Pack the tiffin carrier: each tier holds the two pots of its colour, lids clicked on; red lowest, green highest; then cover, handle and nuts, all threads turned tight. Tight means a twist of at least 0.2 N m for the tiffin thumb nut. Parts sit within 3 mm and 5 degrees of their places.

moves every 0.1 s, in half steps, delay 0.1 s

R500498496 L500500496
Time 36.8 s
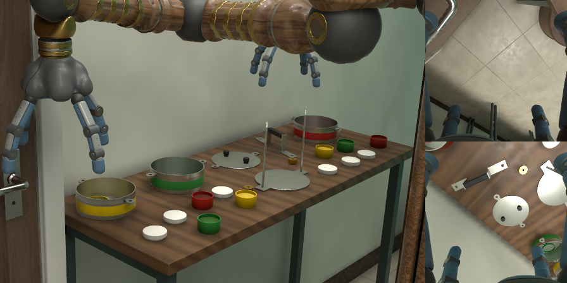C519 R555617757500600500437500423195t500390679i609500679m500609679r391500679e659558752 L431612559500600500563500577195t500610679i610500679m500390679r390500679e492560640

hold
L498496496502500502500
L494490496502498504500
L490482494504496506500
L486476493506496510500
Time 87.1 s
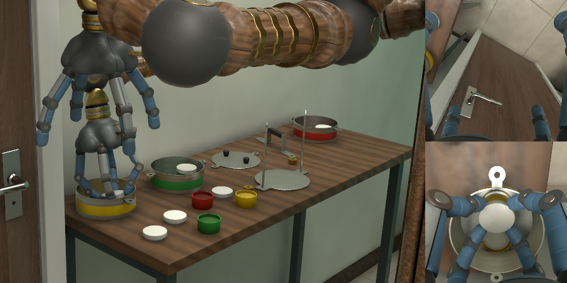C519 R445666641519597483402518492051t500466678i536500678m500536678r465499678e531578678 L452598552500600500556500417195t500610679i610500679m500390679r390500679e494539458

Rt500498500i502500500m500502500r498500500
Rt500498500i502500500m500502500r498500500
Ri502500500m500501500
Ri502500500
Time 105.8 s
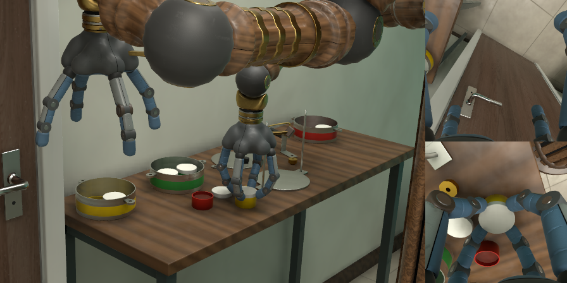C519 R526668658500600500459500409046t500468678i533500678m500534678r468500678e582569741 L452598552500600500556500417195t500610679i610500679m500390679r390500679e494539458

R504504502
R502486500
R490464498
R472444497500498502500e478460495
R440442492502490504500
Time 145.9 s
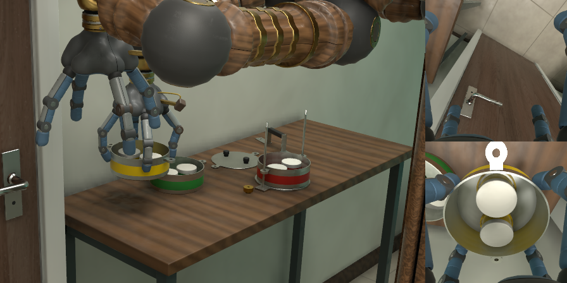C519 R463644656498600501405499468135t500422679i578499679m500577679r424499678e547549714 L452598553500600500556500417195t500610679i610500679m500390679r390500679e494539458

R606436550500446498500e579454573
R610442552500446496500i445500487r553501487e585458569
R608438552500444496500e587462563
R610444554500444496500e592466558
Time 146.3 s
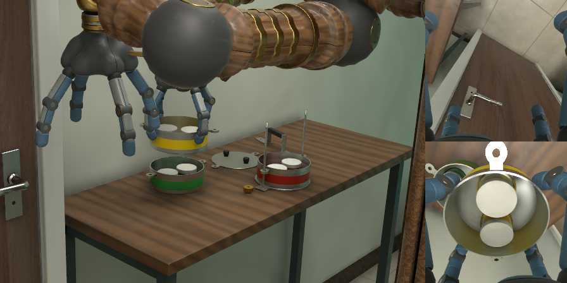C519 R489629668499600501430500429135t500422679i578499679m500577679r424499678e571536736 L452598552500600500556500417195t500610679i610500679m500390679r390500679e494539458

R612448554500444498500e600468554
R612452554500446498500e608468550
R612452554500448496500e612472544
R614458555500452496500e618478537
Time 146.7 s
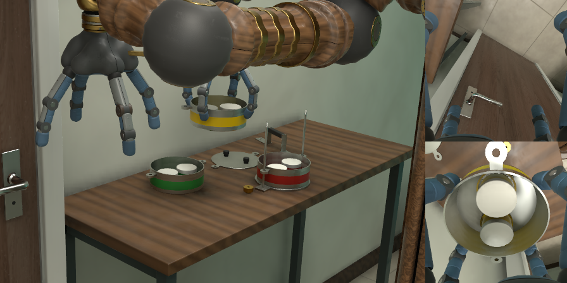C519 R510619679498600501461500408135t500422679i578499679m500577679r424499678e589530745 L452598552500600500556500417195t500610679i610500679m500390679r390500679e494539458

R616462555500454498500e625482531
R618470555500458498500e633484525
R616482557500466498500r553500487e637492517
R608506554500480496500e622508509
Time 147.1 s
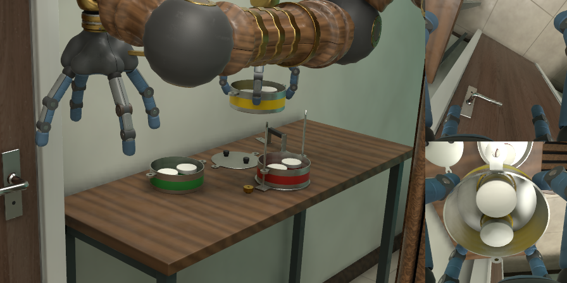C519 R535612691498600501495500400135t500422679i578499679m500577679r424499678e619526752 L452598552500600500556500417195t500610679i610500679m500390679r390500679e494539458

R594530544500492498500e606524504
R557554528500498498500e558534504
R520566509e508536506
R502558502e486532505
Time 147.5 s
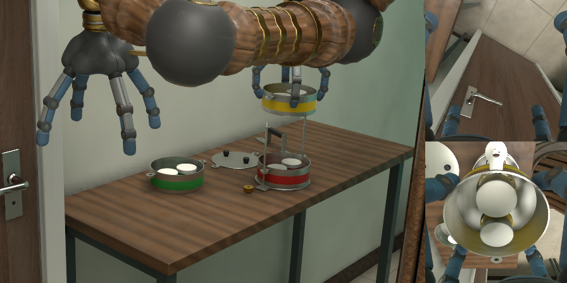C519 R554618700499600500505500400135t500422679i578499679m500577679r424499678e642531754 L452598552500600500556500417195t500610679i610500679m500390679r390500679e494539458

R500542498e488526504
R502518498e492514502
R504502498e498504502
Re496500500
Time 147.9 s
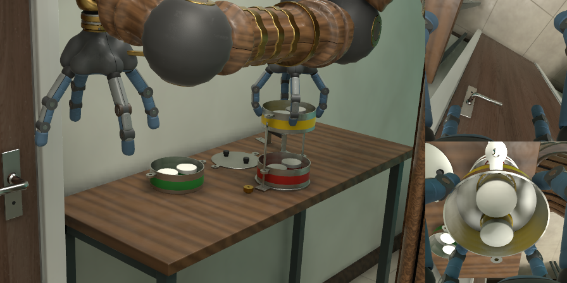C519 R554628701500600500505500400135t500422679i578499679m500577679r424499678e640536755 L452598552500600500556500417195t500610679i610500679m500390679r390500679e494539458

hold
hold
R500502502
R500504502500498500500
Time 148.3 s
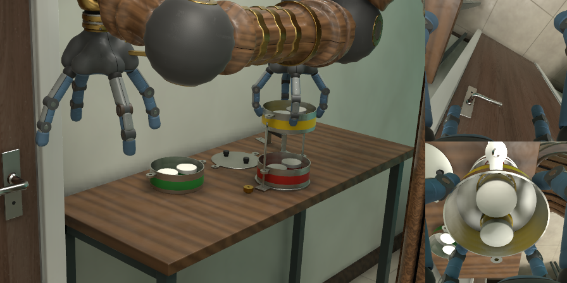C519 R554628701500600500505500400135t500422679i578499679m500577679r424499678e640537755 L452598552500600500556500417195t500610679i610500679m500390679r390500679e494539458

R500504502
R500504502
R500504502
R502506500i444499487r553499487
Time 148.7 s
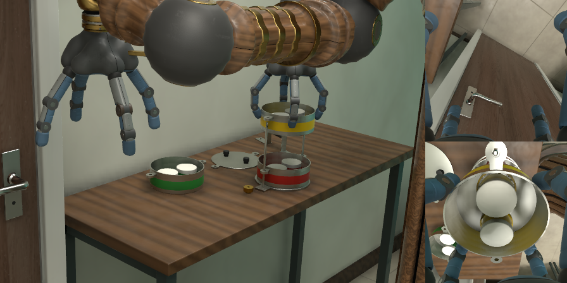C519 R553630701500600500506500400135t500422679i578499679m500577679r424499678e640538755 L452598552500600500556500417195t500610679i610500679m500390679r390500679e494539458

R502506500
R502506500
R502506500
R504506500
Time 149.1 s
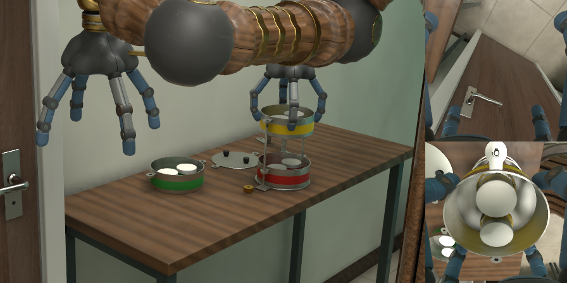C519 R553632701500600500506500400135t500422679i578499679m500577679r424498678e639539755 L452598552500600500556500417195t500610679i610500679m500390679r390500679e494539458

hold
hold
hold
R502514500
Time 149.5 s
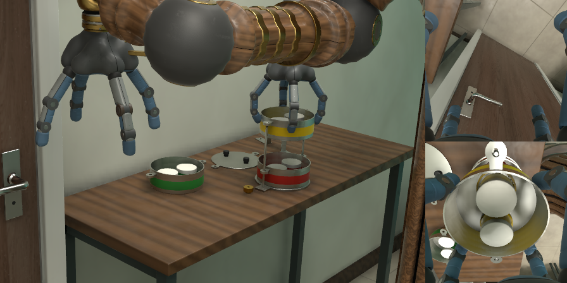C519 R553633701500600500506500400135t500422679i578499679m500577679r424498678e639540755 L452598552500600500556500417195t500610679i610500679m500390679r390500679e494539458

R502534500
R502550500e492534502
R502558500e492538502
R504558498e492536500 Le496502502
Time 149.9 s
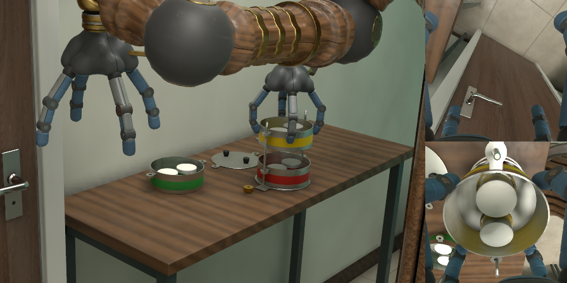C519 R553644701500600500506500400135t500422679i578499679m500577679r424498678e638547755 L452598552500600500556500417195t500610679i610500679m500390679r390500679e494540458

R504550498e492530500 Le496500502
R502534500e494522500
R504520500t500526498i457499493m501460493r541499493e498516500
R504508500t500509500i485500500m500486500r514500500e498506500
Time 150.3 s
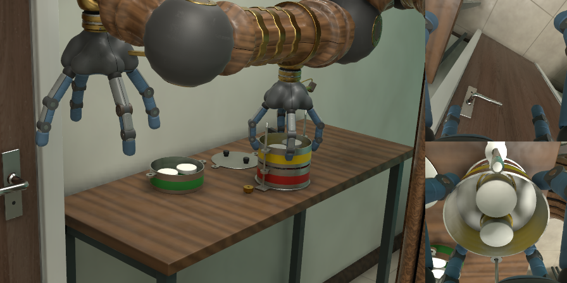C519 R553653701500600500506500400135t500422679i578499679m500577679r424498678e637552755 L452598552500600500556500417195t500610679i610500679m500390679r390500679e494539458

Rt500499500i501500500m500501500r500500501
Rt500499500i501500500m500501500r499500500
Rt500499500i501500500m500502500r499500500
Rt500499500i501500500m500502500r499500500
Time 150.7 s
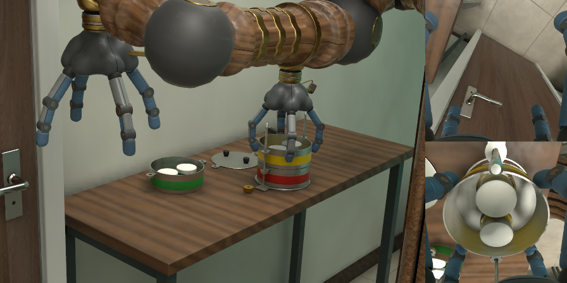C519 R553653701500600500506500400140t500419679i581498679m500579679r421498679e637552755 L452598552500600500556500417195t500610679i610500679m500390679r390500679e494540458

Rt500495500i505500500m500506500r494500500
Rt500493500i507501500m500507500r492501500
Rt500496500i504501500m500505500
R502498500r497501500
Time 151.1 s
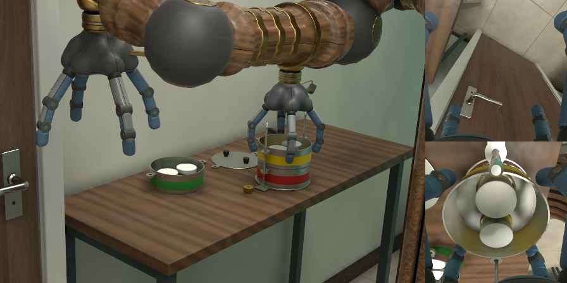C519 R553653701500600500506500400151t500414679i586499679m500585679r415499679e637552755 L452598552500600500556500417195t500610679i610500679m500390679r390500679e494540458

Rt500501500r500501500
hold
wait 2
R502486500
R502470500t500497500i503501500m500503500r497500500
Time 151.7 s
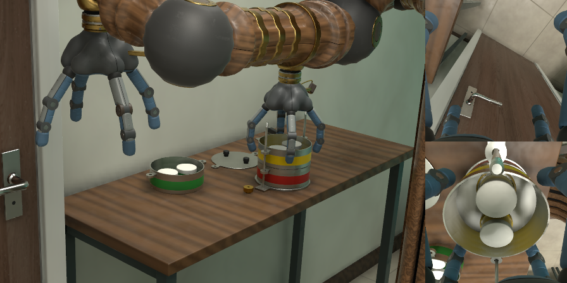C519 R553652701500600500506500400152t500414679i586499679m500586679r414500679e637552755 L452598552500600500556500417195t500610679i610500679m500390679r390500679e494540458

R504450500
R500434498r498500500
R472430495i501500500e476460501
R442438490498500500500e440466498
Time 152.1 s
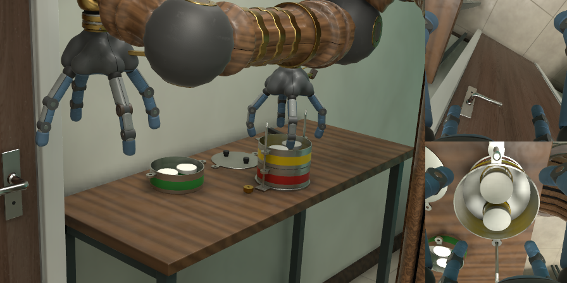C519 R551639701500600501506501400157t500412679i589500679m500588679r412500679e636544755 L452598552500600500556500417195t500610679i610500679m500390679r390500679e494540458

R409468484498504500500e406492496
R389500480500506500500e382514491
R381520479500506500500e377526485
R383524479500506502500e385528479
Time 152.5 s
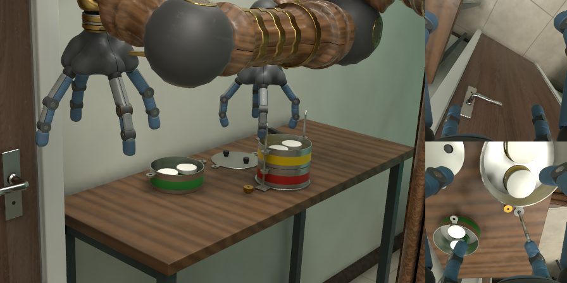C519 R531636697501600500503500400157t500412679i589500679m500588679r412500679e619543754 L452598552500600500556500417195t500610679i610500679m500390679r390500679e494540458

R387530476500508502500e389534470
R389532478500508502500e395532466
R389538480502508502500e398536460
R391542480502506504500e402538454
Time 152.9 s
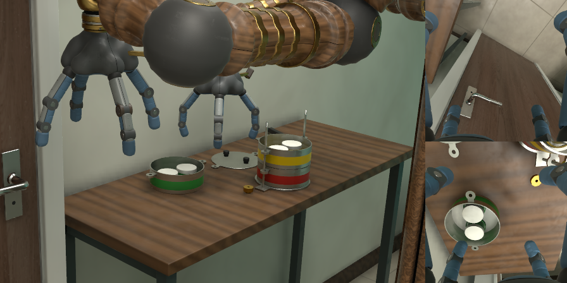C519 R505643692501600499497499400157t500412679i589500679m500588679r412500679e593550748 L452598552500600500556500417195t500610679i610500679m500390679r390500679e494540458

R401546482500504504500e414538453
R419548487e428534457
R448540492502502504500e453532468
R474530497e475524481
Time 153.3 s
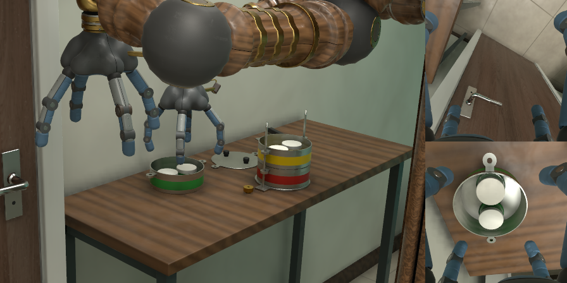C519 R483654688501600499494500400157t500412679i589500679m500588679r412500679e572559736 L452598552500600500556500417195t500610679i610500679m500390679r390500679e494539458

R492518500
hold
hold
hold
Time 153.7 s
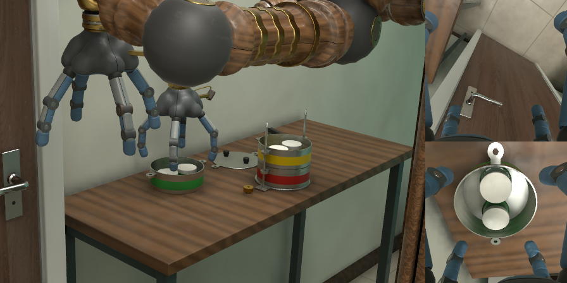C519 R481656688500600500493500400157t500412679i589500679m500588679r412500679e571560736 L452598552500600500556500417195t500610679i610500679m500390679r390500679e494539458

R502512500
R502528500
R502540500
R502544500t500503500i497500500m500498500r502500500
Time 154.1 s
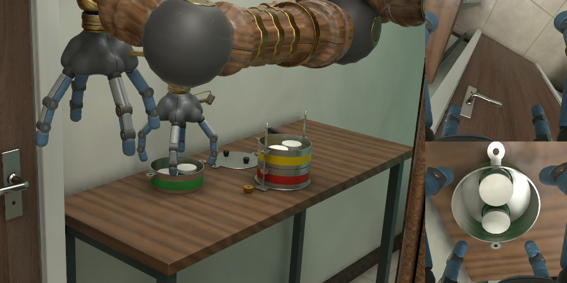C519 R481661688500600500494500400157t500412679i589500679m500588679r412500679e571562735 L452598552500600500556500417195t500610679i610500679m500390679r390500679e494539458

R504536502t500509500i492500500m500492500r508500500e490518490
R504522500t500512500i488500500m500488500r512500500
R502508500i488500500m500488500r512500500
Rt500502500i488500500m500488500r512500500
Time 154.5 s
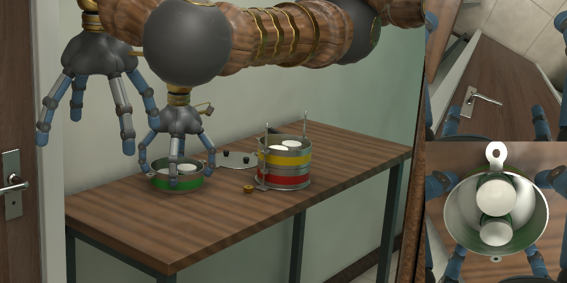C519 R481668688500600500494500400140t500420679i580500679m500580679r420500679e570566734 L452598552500600500556500417195t500610679i610500679m500390679r390500679e494539458

hold
Rt500517500i469500497m500470497r530500497
Rt500533496i450500489m500451489r550501489
Rt500536494i445500486m500447486r555501486
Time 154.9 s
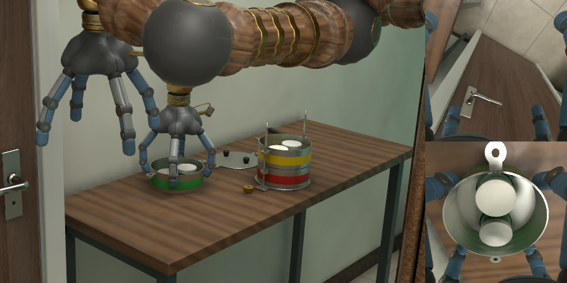C519 R481668688500600500494500400136t500421679i578499679m500577679r422499679e570566734 L452598552500600500556500417195t500610679i610500679m500390679r390500679e494539458

R504496502
R504482504
R508462506r554500486
R523436519m500447486
R539416534500498500500e537452531
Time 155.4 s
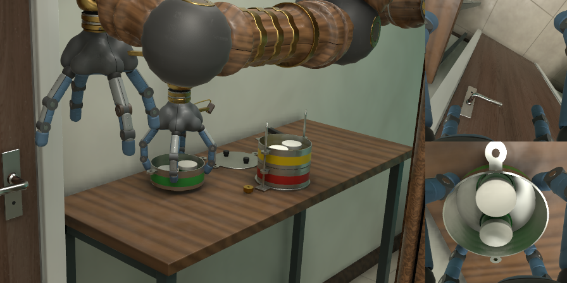C519 R482664689500600500493500400135t500422679i578500679m500576679r423499679e571565735 L452598552500600500556500417195t500610679i610500679m500390679r390500679e494539458

R560408548500496500500e560442542
R576410551498494500500e576444545
R586414551500494498500e584446543
R592416546500494498500e588450537
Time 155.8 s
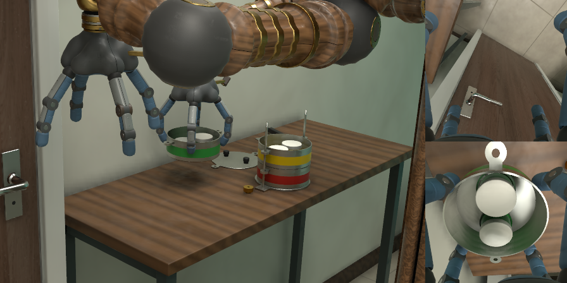C519 R494646698499600500496500400135t500422679i578500679m500576679r423499679e586553745 L452598552500600500556500417195t500610679i610500679m500390679r390500679e494540458

R596420536500494498500e593450532
R603424528500494498500e597448526
R609430516498494498500e599456520
R612430508498492498500e601456514
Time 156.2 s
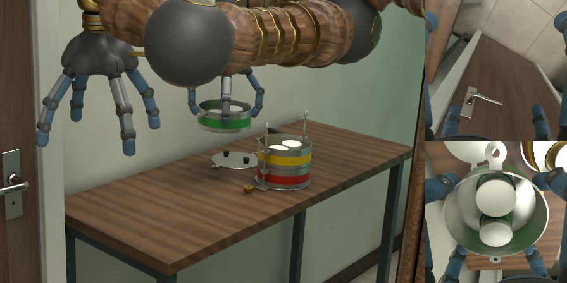C519 R514629707499600501501501400135t500422679i578500679m500576679r423499679e608541752 L452599552500600500556500417195t500610679i610500679m500390679r390500679e494540458

R616440497500494498500e600460508
R618450485500496498500e598466502
R613472471498496498500e590478498
R601498466e574492497
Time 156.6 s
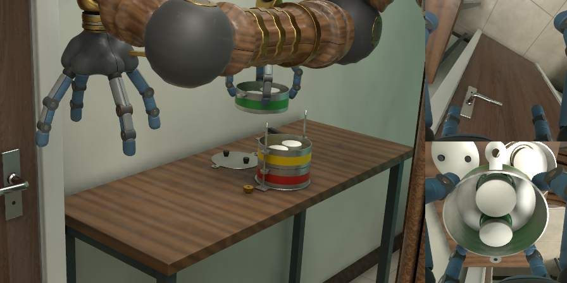C519 R539616706499600501505501400135t500422679i578500679m500576679r423499679e632532754 L452598552500600500556500417195t500610679i610500679m500390679r390500679e494540458

R561532476
R524554491
R504556498
R502542500
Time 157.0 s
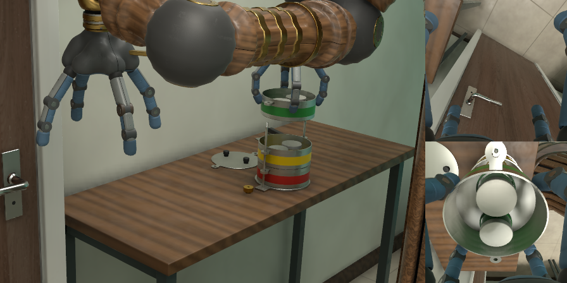C519 R553622701499600500506500400135t500422679i578500679m500576679r423499679e642535754 L452598552500600500556500417195t500610679i610500679m500390679r390500679e494540458

R504520498
Ri445499486m501447486r554499486
hold
R502496500
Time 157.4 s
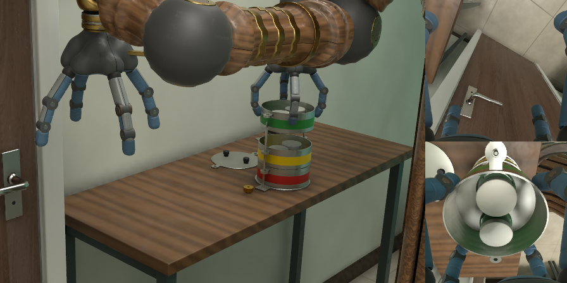C519 R553628701500600500506500400135t500422679i578500679m500576679r423499679e641539755 L452598553500600500556500417195t500610679i610500679m500390679r390500679e494540458

hold
hold
R502498500
R502498500
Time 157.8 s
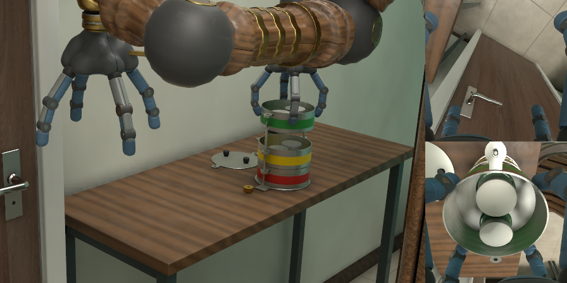C519 R553628701500600500506500400135t500422679i578499679m500576679r423499679e641539755 L452598552500600500556500417195t500610679i610500679m500390679r390500679e494540458

hold
hold
R502500500
R502504498502500500500
R502506498
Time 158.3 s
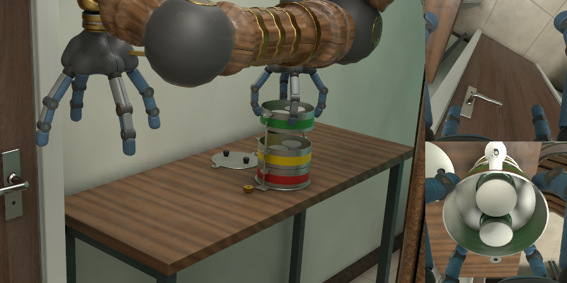C519 R553628701500600500506500400135t500422679i578499679m500576679r423499679e641539755 L452598552500600500556500417195t500610679i610500679m500390679r390500679e494540458

R502508498
R504508498
R504508500
R504508502e498502500
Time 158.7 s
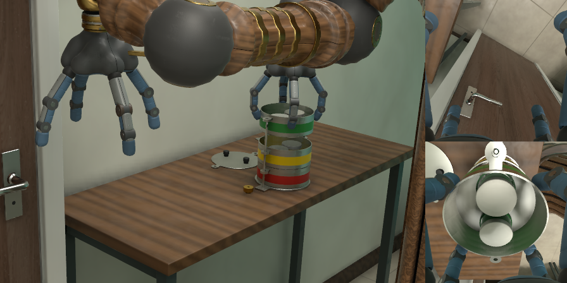C519 R553631701500600500506500400135t500422679i578499679m500576679r423499679e640541755 L452598552500600500556500417195t500610679i610500679m500390679r390500679e494540458

R502508500i445498486r554498486e494498500
R502504500
hold
hold
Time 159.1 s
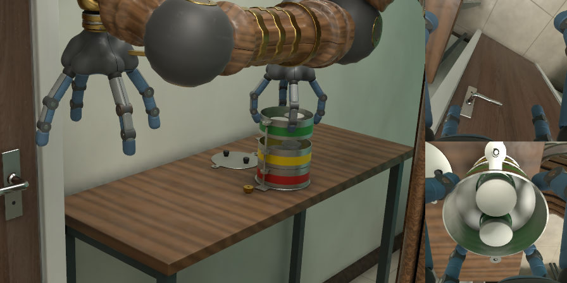C519 R553633701500600500506500400135t500421679i578499679m500576679r423499679e639541755 L452598552500600500556500417195t500610679i610500679m500390679r390500679e494540458

hold
hold
R504496500
R506496498
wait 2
R502498500
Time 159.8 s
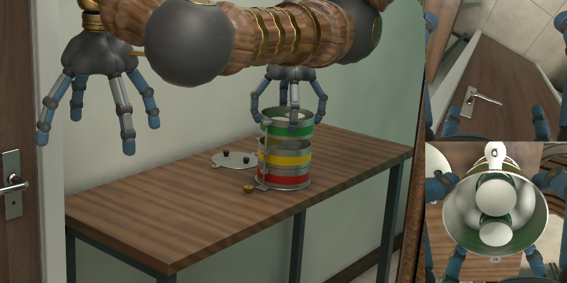C519 R553633701500600500506500400135t500421679i578499679m500576679r423499679e640541755 L452598552500600500556500417195t500610679i610500679m500390679r390500679e494540458

hold
R502506500
R504522500
R504528500
R502524500
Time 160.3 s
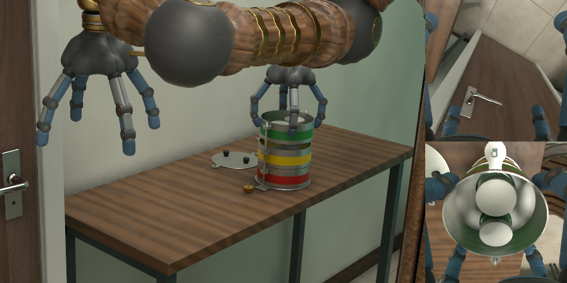C519 R553637701500600500506500400135t500421679i578499679m500576679r423499679e639543755 L452598552500600500556500417195t500610679i610500679m500390679r390500679e494540458

R502516500t500518499i471499497m500472497r529499497
Rt500501500i500500501m500500501r500500501
Rt500499500i501500500m500501500r499500500
Rt500499500i501500500m500501500r499500500
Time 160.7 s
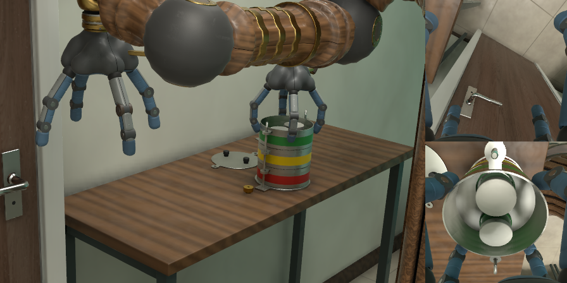C519 R553639701500600500506500400138t500420679i579499679m500577679r421499679e639546755 L452598552500600500556500417195t500610679i610500679m500390679r390500679e494539458

Rt500499500i501500500m500501500r499500500
Rt500498500i502500500m500502500r498500500
Rt500494500i506501500m500509500r493501500
Rm500508500r494501500
Rt500498500i504501500m500505500r496501500
hold
